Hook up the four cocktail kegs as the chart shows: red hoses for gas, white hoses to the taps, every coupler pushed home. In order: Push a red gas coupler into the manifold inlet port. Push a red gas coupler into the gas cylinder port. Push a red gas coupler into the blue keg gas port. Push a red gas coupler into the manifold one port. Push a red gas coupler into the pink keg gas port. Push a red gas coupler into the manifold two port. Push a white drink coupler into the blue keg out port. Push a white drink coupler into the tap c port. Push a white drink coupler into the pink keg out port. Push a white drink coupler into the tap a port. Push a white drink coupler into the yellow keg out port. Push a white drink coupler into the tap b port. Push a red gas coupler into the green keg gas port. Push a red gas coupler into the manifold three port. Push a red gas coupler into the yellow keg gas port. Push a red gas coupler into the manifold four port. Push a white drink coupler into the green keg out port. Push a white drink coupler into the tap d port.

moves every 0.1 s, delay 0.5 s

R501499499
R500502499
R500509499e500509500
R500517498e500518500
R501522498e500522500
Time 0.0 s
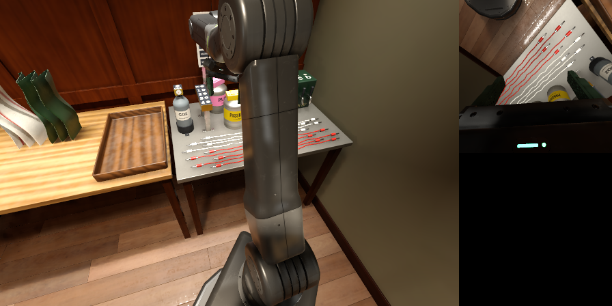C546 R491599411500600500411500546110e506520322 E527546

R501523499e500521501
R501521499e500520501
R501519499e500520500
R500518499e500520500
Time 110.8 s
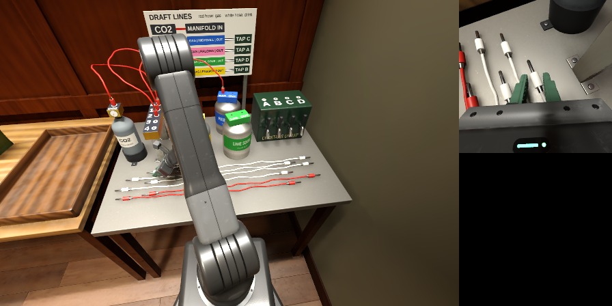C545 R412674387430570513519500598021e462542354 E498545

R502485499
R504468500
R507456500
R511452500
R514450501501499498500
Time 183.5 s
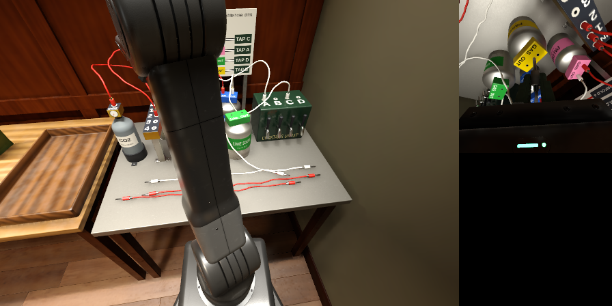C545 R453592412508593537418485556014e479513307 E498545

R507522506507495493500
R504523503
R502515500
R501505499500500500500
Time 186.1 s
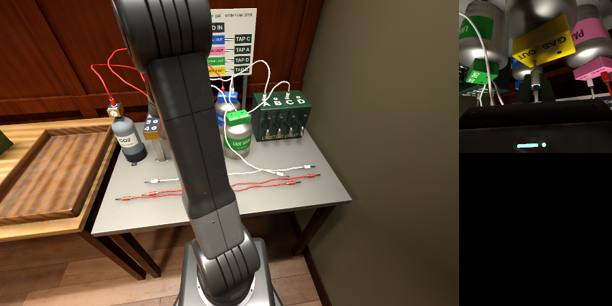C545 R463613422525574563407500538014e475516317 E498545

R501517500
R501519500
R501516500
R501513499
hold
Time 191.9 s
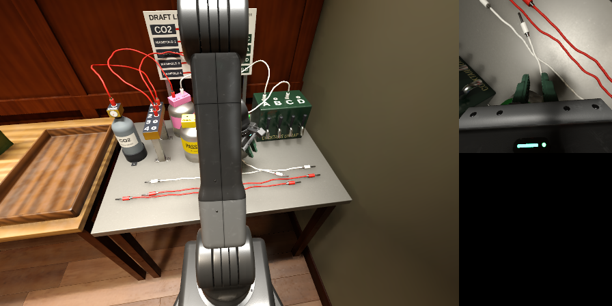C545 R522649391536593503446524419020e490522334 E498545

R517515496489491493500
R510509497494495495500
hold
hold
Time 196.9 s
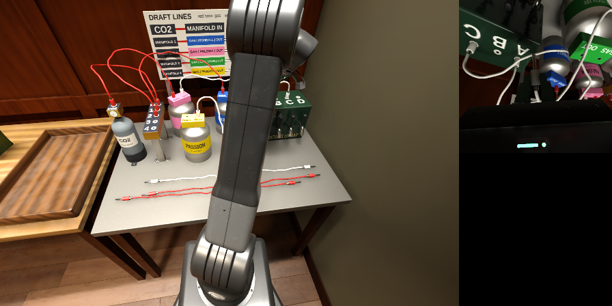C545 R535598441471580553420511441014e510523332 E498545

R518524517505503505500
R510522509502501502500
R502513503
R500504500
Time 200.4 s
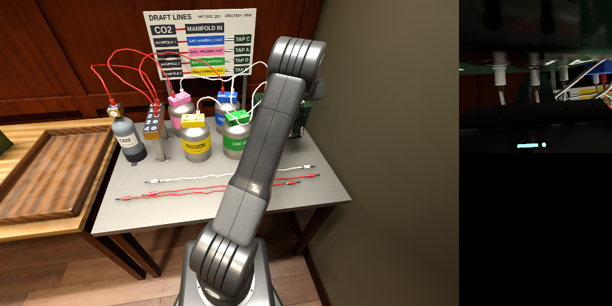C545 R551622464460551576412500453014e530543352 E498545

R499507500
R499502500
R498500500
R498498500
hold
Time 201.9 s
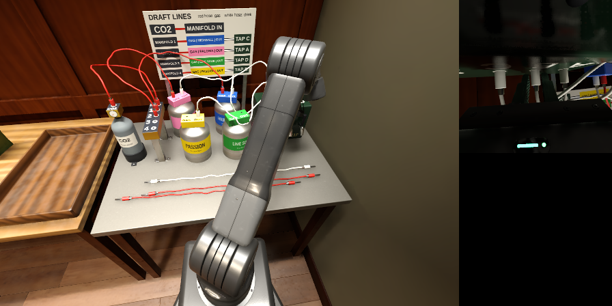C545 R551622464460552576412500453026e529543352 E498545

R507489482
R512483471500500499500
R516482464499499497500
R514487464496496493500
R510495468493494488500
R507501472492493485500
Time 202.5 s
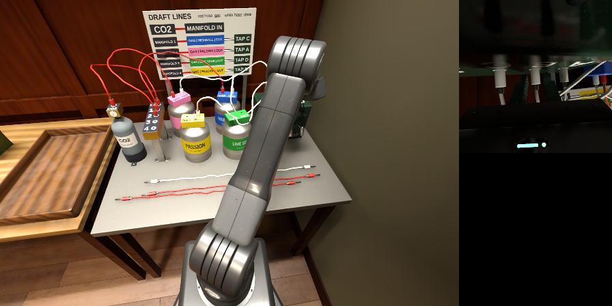C545 R552620462460552576412500453026e530540349 E498545

R506504474492493484494
R504507475492493485500
R503509475492493485500
R502511477492493485500
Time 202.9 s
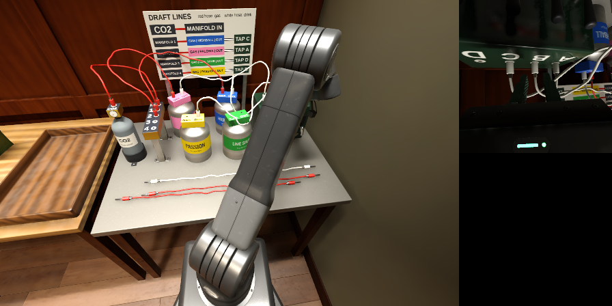C545 R558615447461557572414505450026e529533340 E498545

R502512477492493485500
R502513477492493484500
R501513477492493484500
R500514478492494485500
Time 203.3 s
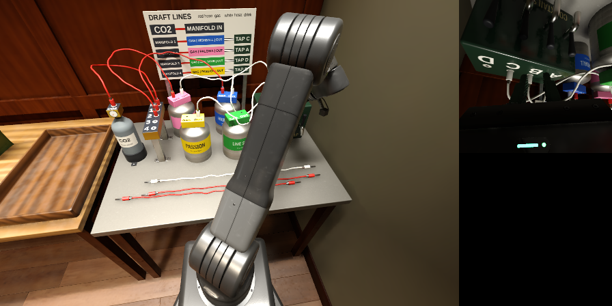C545 R561617436469573561422517440026e525529336 E498545

R501513478492494485500
R501513478492493485500
R501514477493493485500
R501514477493493485500
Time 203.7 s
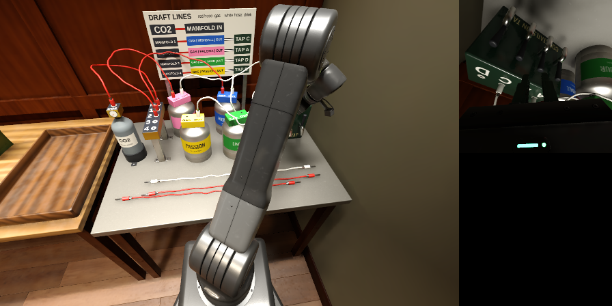C545 R562623426482586548435526429020e520526334 E498545

R501514478492494485500
R501514479492494484500
R501514478492493484500
R501514478492493485500
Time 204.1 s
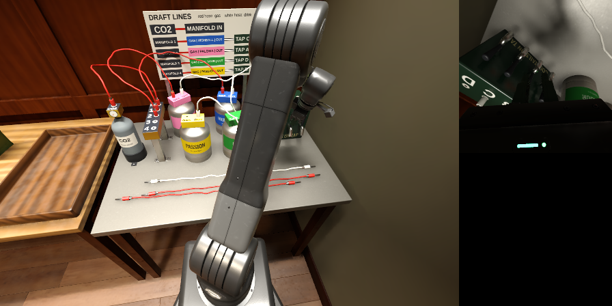C545 R563629417498593537449531420020e516524332 E498545

R502514478493494485500
R502514478493494485500
R502514478492493485500
R502514479492493485500
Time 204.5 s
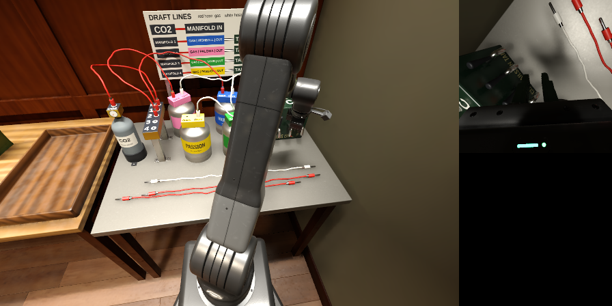C545 R564636407517595526465531411020e512523332 E498545

R502515480493493485500
R503515481493493485500
R504515481493493485500
R505515483493493485500
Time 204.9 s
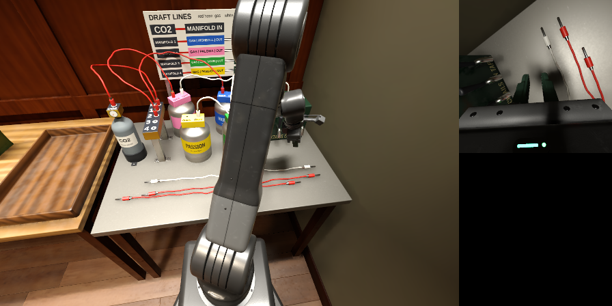C545 R565643398536591518481526405020e510523334 E498545

R506516484492493485500
R508517486492493485500
R511518489493493485500
R516520493496495489500
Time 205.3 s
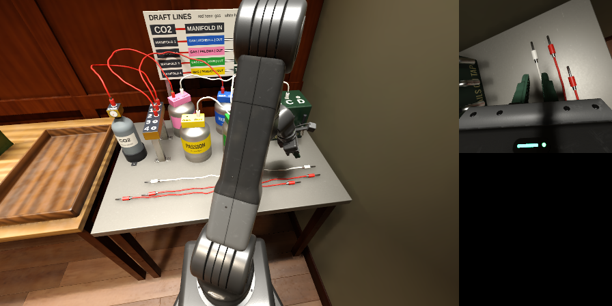C545 R566649389555583512496517402020e513526338 E498545

R518520497498497495500
R512513498499498498500
hold
hold
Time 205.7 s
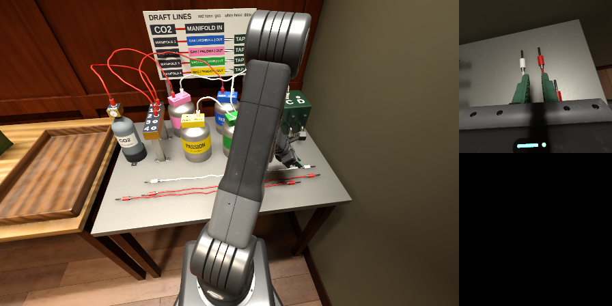C545 R569656383569572510508506400020e517531344 E498545

hold
R510506501
R520514502500501500500
R520516502
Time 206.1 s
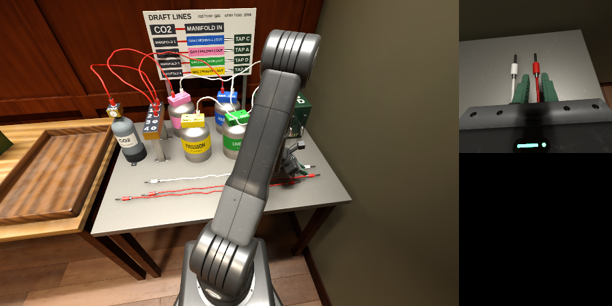C545 R576664381576564511514500401020e526540350 E498545

R514513501
R509511500
R506509500
R503504500
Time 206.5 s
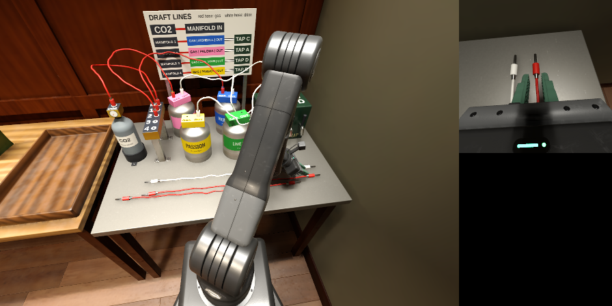C545 R579666382576564511514500401020e530543352 E498545

hold
hold
R499499499500500500480
hold
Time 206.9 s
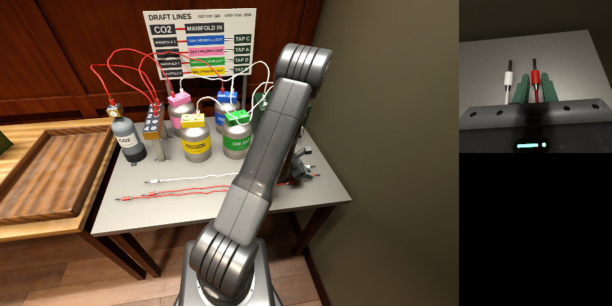C545 R585673382576564510513500401020e535548354 E498545

hold
hold
hold
hold
R498484499
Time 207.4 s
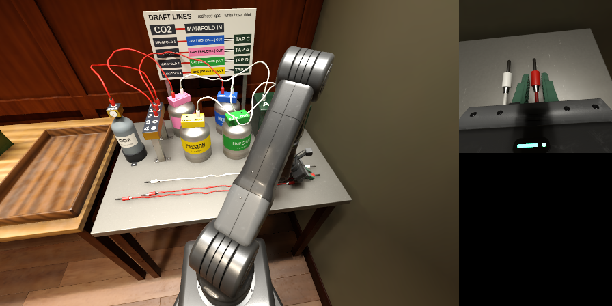C545 R585673382576564510513500401020e536548354 E498545

R496468499
R492457498
R489452498
R486450498501501501500
R484450499501502503500
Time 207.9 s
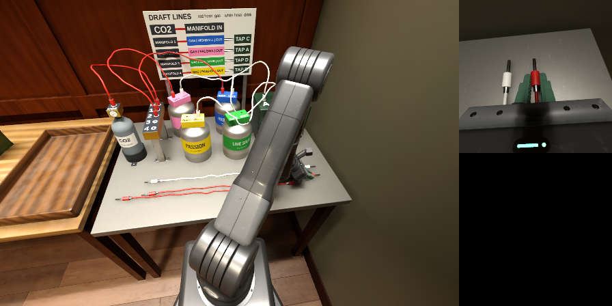C545 R585673382576564510513500401014e536548354 E498545

R482450499501503504500
R482450499502503505500
R481451499502503505500
R479452500502504506500
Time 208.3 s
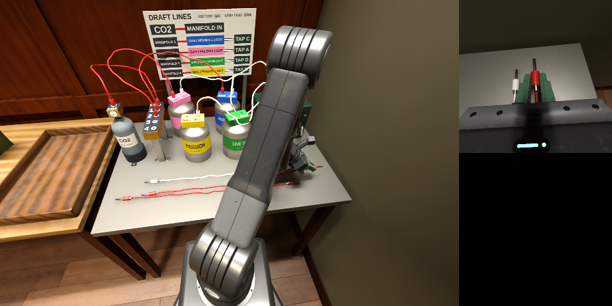C545 R582654382576565510513500401014e522531340 E498545

R477453501503504506500
R476454501503504507500
R475455502503504508500
R473456505503505509500
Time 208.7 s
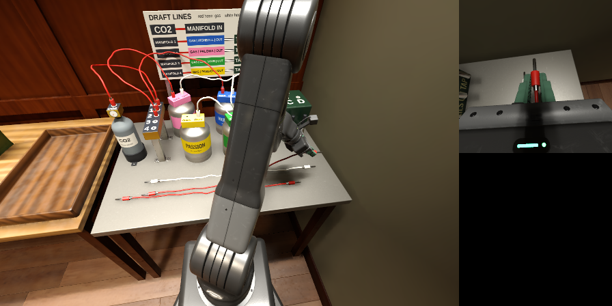C545 R575634382572569510510503401014e511521328 E498545

R470462509504507511500
R468469513505508514500
R470480517505508515500
R472490519506508515500
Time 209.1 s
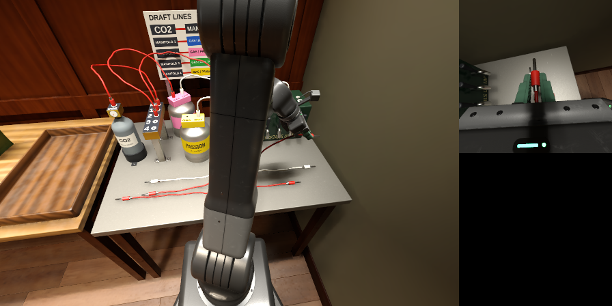C545 R564611383564576509503509400014e498512308 E498545

R473494520506508515500
R473494519506508515500
R472494518506509515500
R472494518506508515500
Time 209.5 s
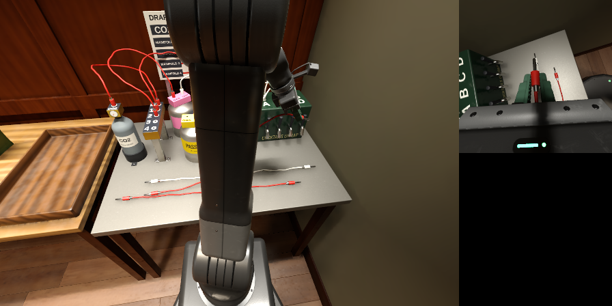C545 R551595387550586509491516402014e495511302 E498545

R472494517506508516500
R473496517507508516500
R474498517507508515500
R475499518506508515500
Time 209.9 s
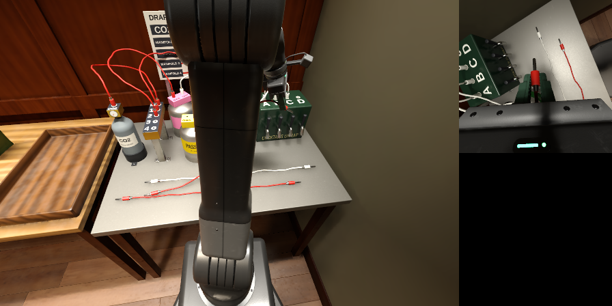C545 R538593396531594512475521405014e495511305 E498545

R475500517506508515500
R475501517506508516500
R476502516507508516500
R477503516507508515500
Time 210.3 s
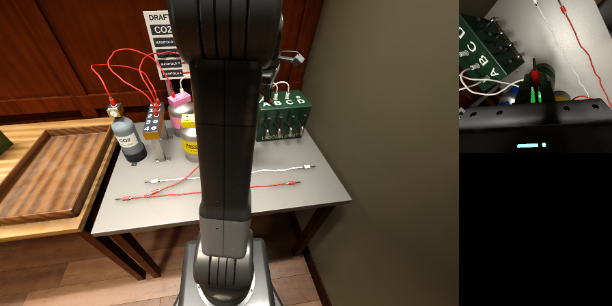C545 R526591404511598519458522412014e495512307 E498545

R477504515506508515500
R478505514506508515500
R480507513507508515500
R481509512507508515500
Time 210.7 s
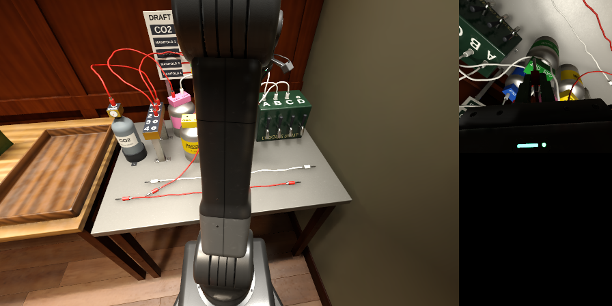C545 R515591412491596528443518420014e495512309 E498545

R484514509507508515500
R488519507506507514500
R492523504504504509500
R495523502501502504500
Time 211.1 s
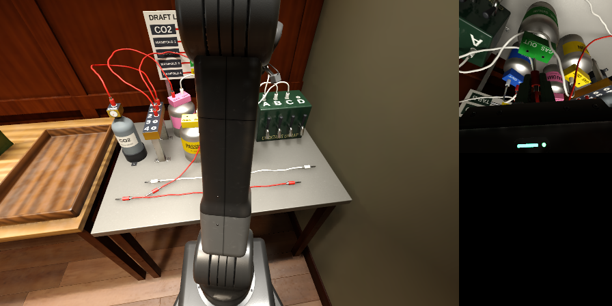C545 R506593418476590537432512428014e495513311 E498545

R498514500
R499504499500500500500
hold
hold
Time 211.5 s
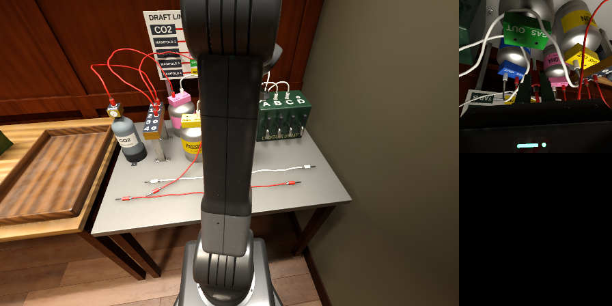C545 R498601424461578550422501438014e497514315 E498545

hold
hold
hold
R501500499
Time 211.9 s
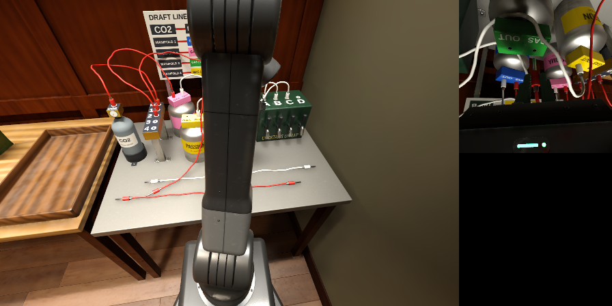C545 R497606424460576551421500439014e497514316 E498545

hold
hold
hold
R498505499
R497511499
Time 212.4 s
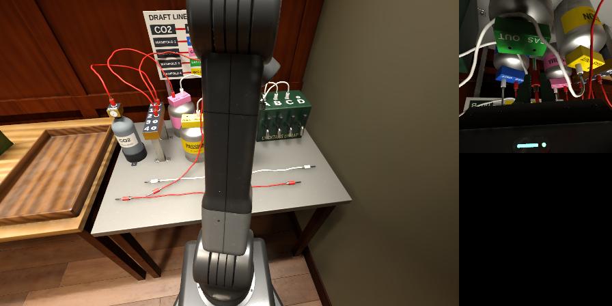C545 R498606424460577551421500439014e497514316 E498545

R498511499
R499508499
R500507498501500501500
R500507498
R500504498
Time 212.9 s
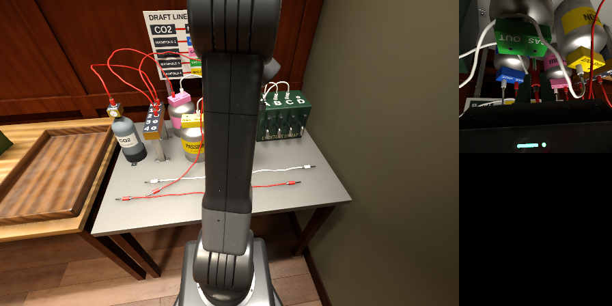C545 R498608424460577551421500439014e497515317 E498545

R500501499
hold
hold
R499506499
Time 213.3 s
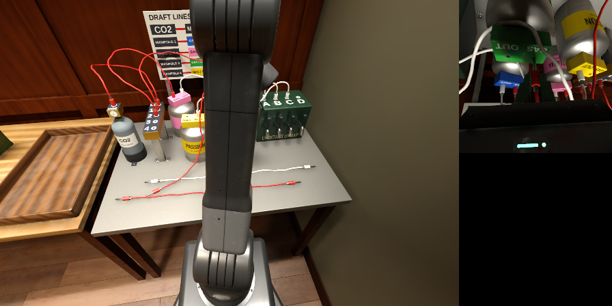C545 R497612424460576551421500439014e498515319 E498545

R499513499
R500517499
R500517499500500500500
R499518499
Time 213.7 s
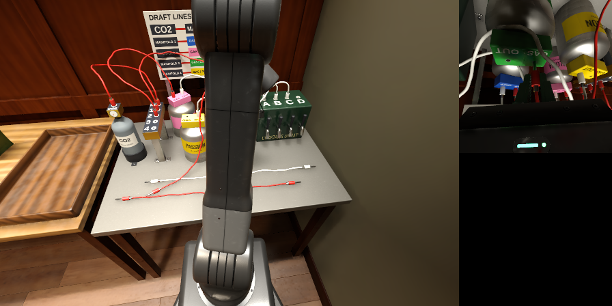C545 R497613424460576551421500439014e498516320 E498545

R499515499
R499513499
hold
hold
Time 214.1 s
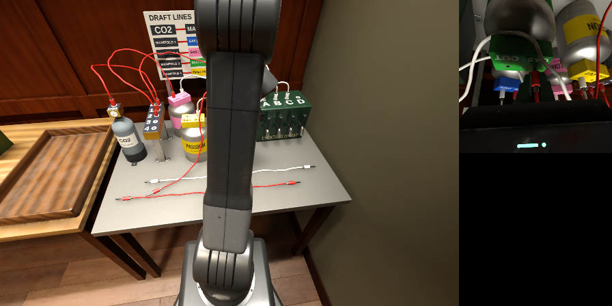C545 R497618424459575553421500439014e499517323 E498545

R499507499
R499503499
R499500499
R499498499
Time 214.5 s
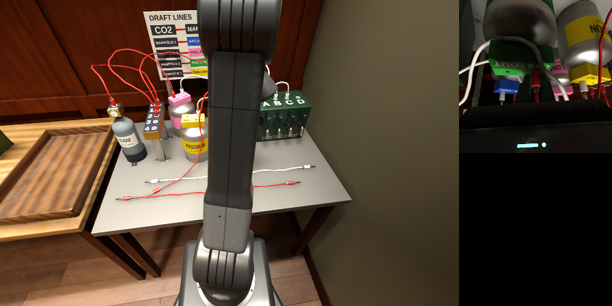C545 R497619424459574554421501439014e499517324 E498545

hold
hold
R500498499500500500512
hold
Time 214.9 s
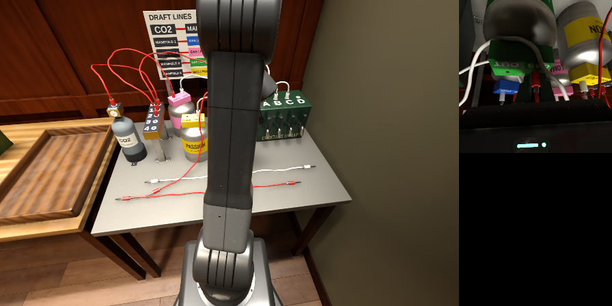C545 R497619424460575552421500439014e498517323 E498545

hold
hold
hold
hold
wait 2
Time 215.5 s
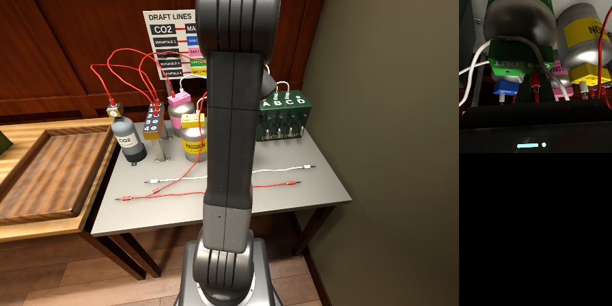C545 R497619424460576552421500439014e498517323 E498545

R503492493
R507484487
R510476479499501500500
R511473474497503501500
R504480474493507501500
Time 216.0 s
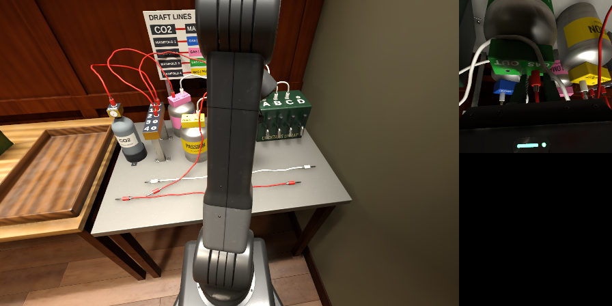C545 R497619424460576552421500439026e498517322 E498545

R495492478489510501500
R488501482487512502500
R485506483487512502494
R482510484487512502500
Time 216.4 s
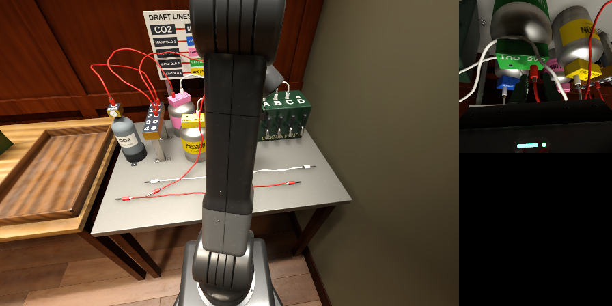C545 R501609416461576551420498441026e498513312 E498545

R480513485487512502500
R479515485487512502500
R477516485487513503500
R476517486487513503500
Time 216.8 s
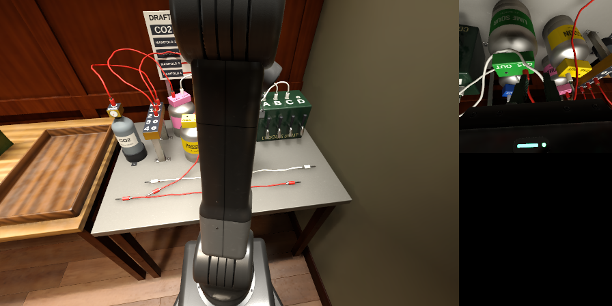C545 R497609407467584543411487457026e495511305 E498545

R476518487487512502500
R477518486487512502500
R476518486487512503500
R476518486487512503500
